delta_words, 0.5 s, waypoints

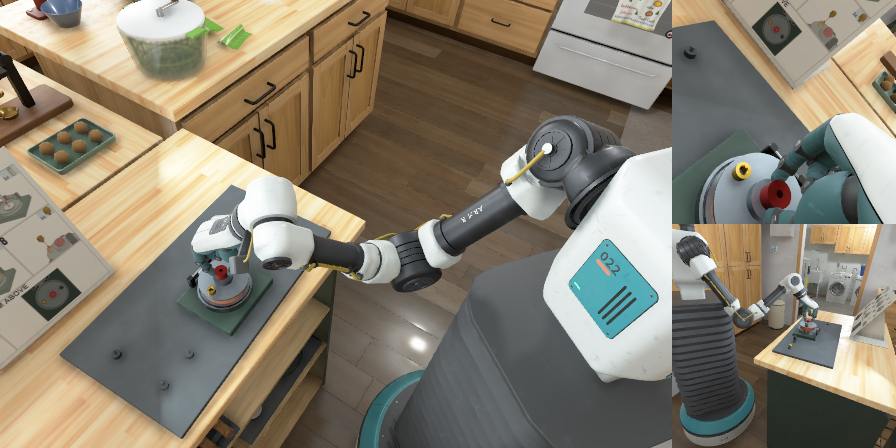R -174 700 453, 0 100 0, -98 0 20, 8, tips 11 31 125, 19 63 126, 7 45 70, -10 42 62, -22 40 56. Camera 798, 4 77 63, 100 -6 0

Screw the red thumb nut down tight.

R right 0 open 7t506495500i495506500m500500499r500500499l500500500
